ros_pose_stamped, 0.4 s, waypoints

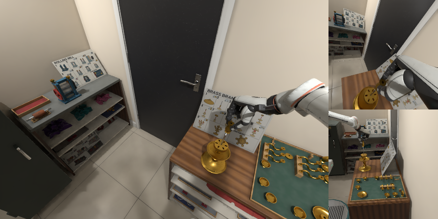R 541 178 1115, -9 15 -98, 75 66 3, 3, tips 21 49 176, 22 83 177, 10 64 89, -15 60 80, -31 60 72. Base. Camera 12 202 1591, 63 40 -67, 53 -85 0
pose: {position: {x: 0.5413, y: 0.1776, z: 1.1153}, orientation: {x: -0.410, y: -0.908, z: -0.051, w: 0.075}}
gripper: {position: 0.0030}
thumb: {thumb_x: 0.0214, thumb_y: 0.0493, thumb_z: 0.1759}
index: {index_x: 0.0224, index_y: 0.0833, index_z: 0.1774}
middle: {middle_x: 0.0096, middle_y: 0.0639, middle_z: 0.0893}
ring: {ring_x: -0.0145, ring_y: 0.0602, ring_z: 0.0798}
little: {little_x: -0.0315, little_y: 0.0597, little_z: 0.0722}
base: {forward: 0.0000, left: 0.0000, turn_left: 0.000}

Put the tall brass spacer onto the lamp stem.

pose: {position: {x: 0.5395, y: 0.1791, z: 1.1100}, orientation: {x: -0.409, y: -0.908, z: -0.055, w: 0.075}}
gripper: {position: 0.0000}
thumb: {thumb_x: 0.0225, thumb_y: 0.0624, thumb_z: 0.1719}
index: {index_x: 0.0244, index_y: 0.0705, index_z: 0.1731}
middle: {middle_x: 0.0096, middle_y: 0.0638, middle_z: 0.0892}
ring: {ring_x: -0.0147, ring_y: 0.0598, ring_z: 0.0804}
little: {little_x: -0.0309, little_y: 0.0597, little_z: 0.0720}
